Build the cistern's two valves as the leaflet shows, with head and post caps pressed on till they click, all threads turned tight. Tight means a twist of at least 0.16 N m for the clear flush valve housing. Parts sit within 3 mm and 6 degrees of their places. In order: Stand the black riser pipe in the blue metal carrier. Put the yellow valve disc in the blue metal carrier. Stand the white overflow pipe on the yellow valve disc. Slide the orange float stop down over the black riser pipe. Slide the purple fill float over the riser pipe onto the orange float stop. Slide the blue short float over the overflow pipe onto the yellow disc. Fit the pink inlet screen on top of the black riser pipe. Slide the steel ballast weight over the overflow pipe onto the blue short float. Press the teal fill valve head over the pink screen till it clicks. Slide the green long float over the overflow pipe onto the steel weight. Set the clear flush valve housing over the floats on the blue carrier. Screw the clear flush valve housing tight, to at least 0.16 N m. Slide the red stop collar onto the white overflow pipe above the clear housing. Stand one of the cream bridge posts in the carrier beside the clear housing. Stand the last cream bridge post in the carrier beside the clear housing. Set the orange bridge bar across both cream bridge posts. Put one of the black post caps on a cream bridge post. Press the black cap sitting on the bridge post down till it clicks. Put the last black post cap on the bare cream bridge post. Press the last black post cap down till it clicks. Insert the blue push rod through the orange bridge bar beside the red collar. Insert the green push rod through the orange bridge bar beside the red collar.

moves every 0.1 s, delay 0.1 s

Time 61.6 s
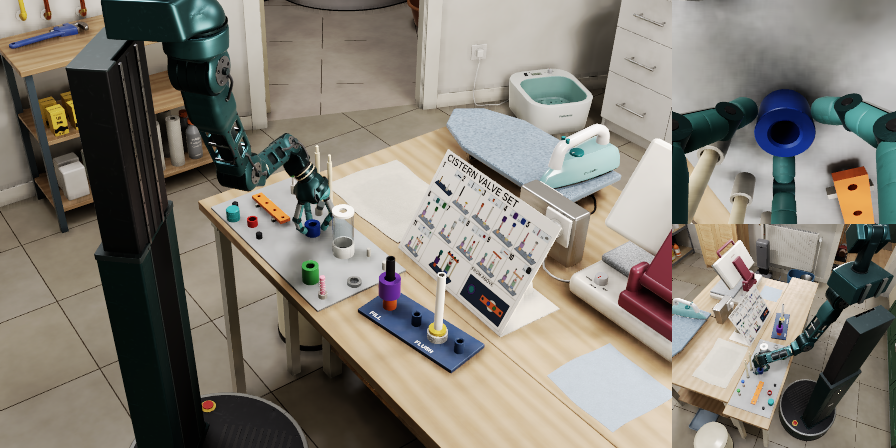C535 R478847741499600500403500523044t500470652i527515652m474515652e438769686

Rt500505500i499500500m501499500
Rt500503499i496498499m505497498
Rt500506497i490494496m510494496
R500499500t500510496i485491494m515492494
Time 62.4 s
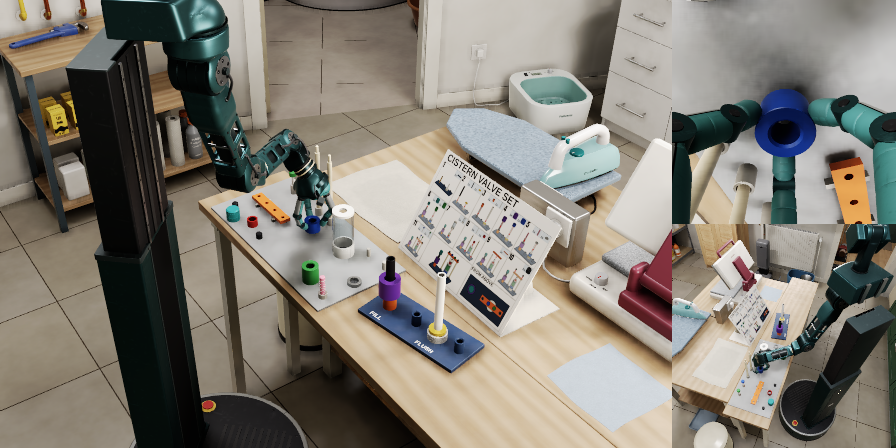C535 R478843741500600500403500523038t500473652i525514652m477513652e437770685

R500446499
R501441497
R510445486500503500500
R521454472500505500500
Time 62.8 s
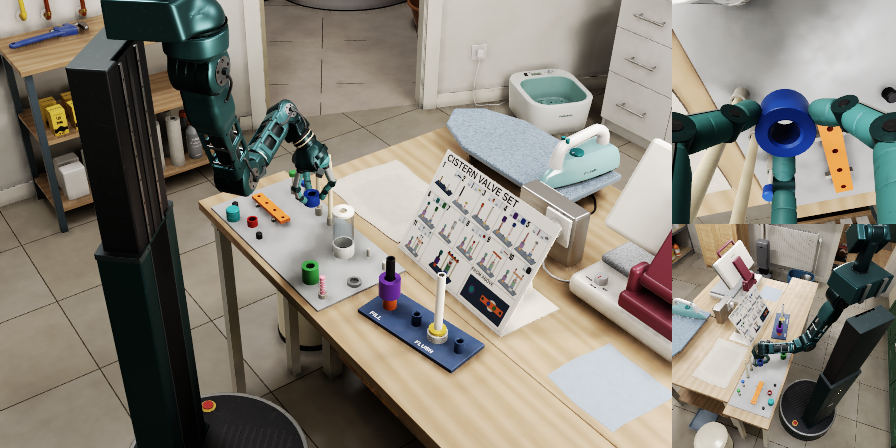C535 R478819739500600501403500523038t500473652i525514652m477513652e437770683

R529467460500507501500
R534477452499508501500
R536482449499509500500
R535484450499509499500
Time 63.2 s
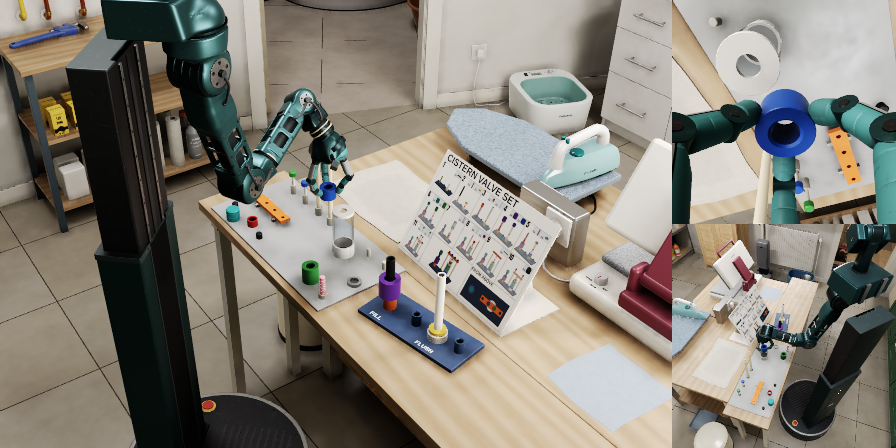C535 R491805721499600501406499534038t500473652i525514652m477513652e440772677

R535485450499509500500
R536486450499509500500
R537488449499509499500m513494495
R537490449499509499500
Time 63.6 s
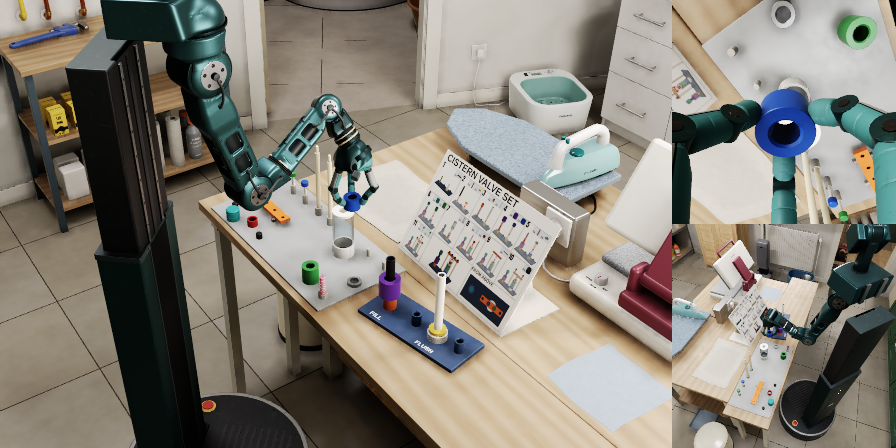C535 R506799699499600501411499546038t500473652i525514652m477513652e444772672

R537491449499509499500
R537492449499509499500m513494495
R537493449500509500500m513494495
R537494449500509500500m513494495
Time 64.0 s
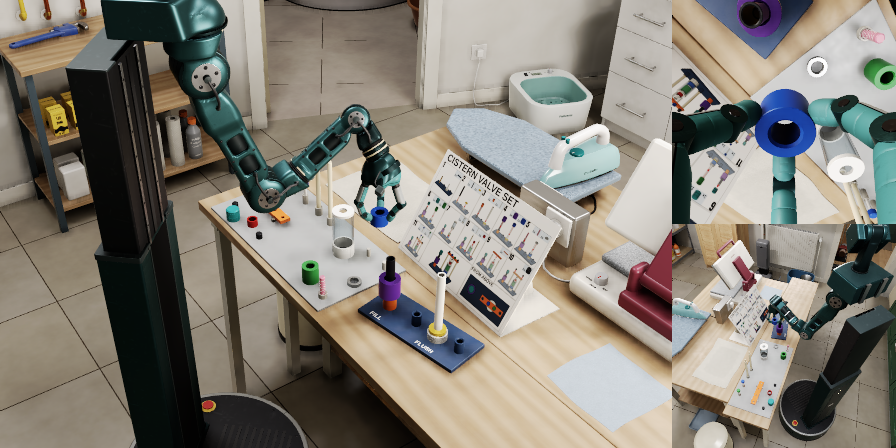C535 R522795676500600500419499558038t500473652i525514652m477513652e453770667

R537496448499509499500m513494495
R537498449499509499500m513494495
R537500449499509499500m513494495
R536501450499509499500m513494495
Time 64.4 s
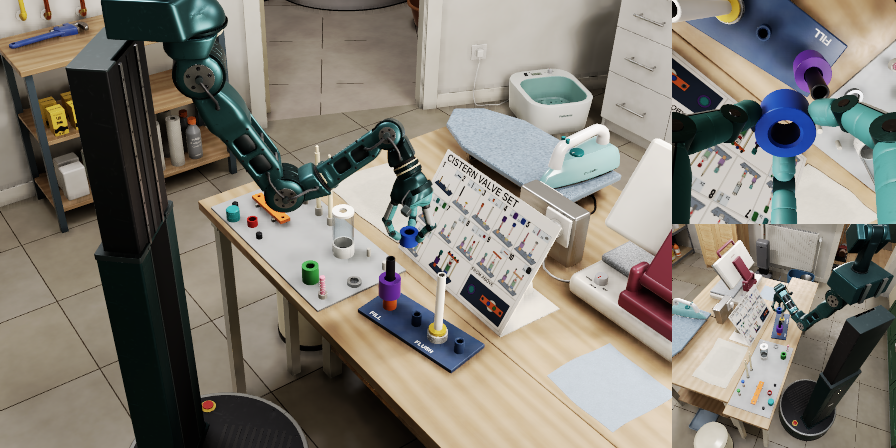C535 R539794653499600501427499569038t500473652i525514652m477513652e465766661

R533502454499508499500m513494495
R528502461500507499500m513494495
R518504475500505499500m513495495
R510506488m513495495
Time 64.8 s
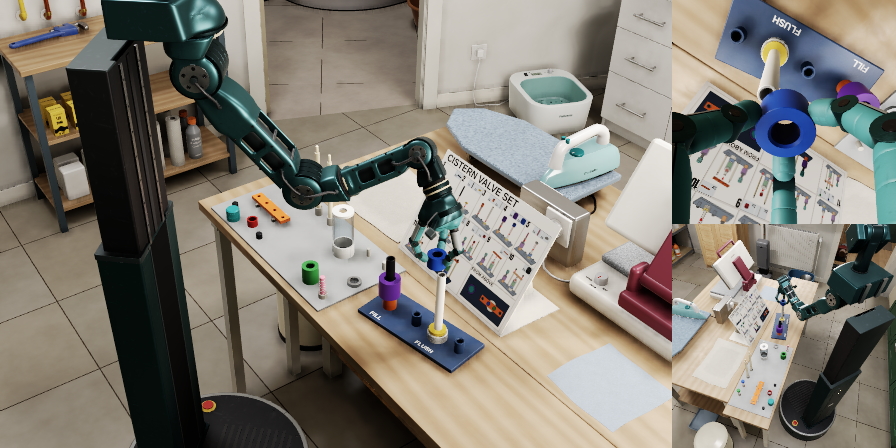C535 R552795634500600501436499577038t500473652i525514652m477513652e477758653

R504504496m513495495
Rm513495495
Rm513495495
Rm513495495
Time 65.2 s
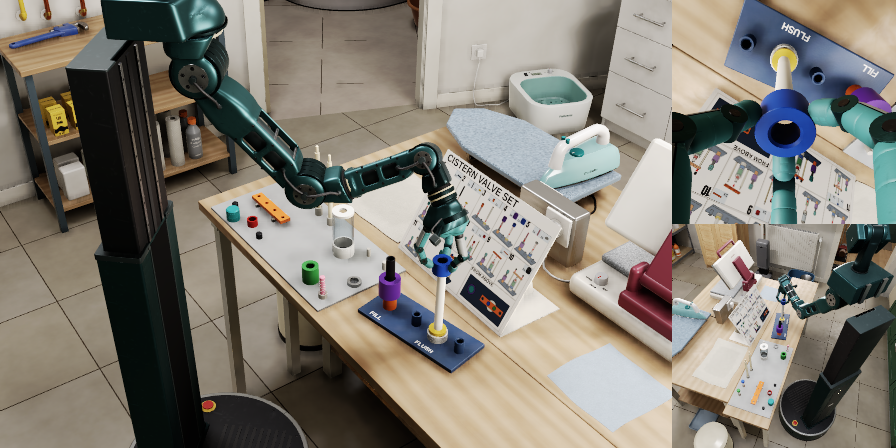C535 R553796632500600500436500577038t500473652i525514652m477513652e479757652

R500501501t500508497i488493495m512496495
R501504501t500506497i490495496m510497496
R502508502499500501500t500505498i491495497m509498497
R501510502t500504499i493496498m507498498
